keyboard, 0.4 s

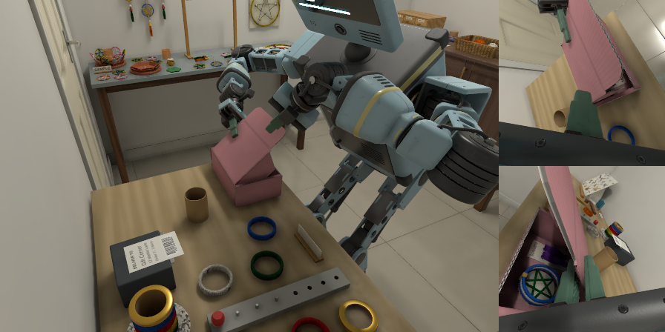R -40 498 907, 11 24 -97, -56 -79 -26, 9. L 57 393 759, -50 76 41, 74 62 -25, 0. Base. Camera 626, 0 56 83, 100 0 0

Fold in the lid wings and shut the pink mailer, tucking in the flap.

R> x8 L> a18 r11 w85 k13 e1 l5
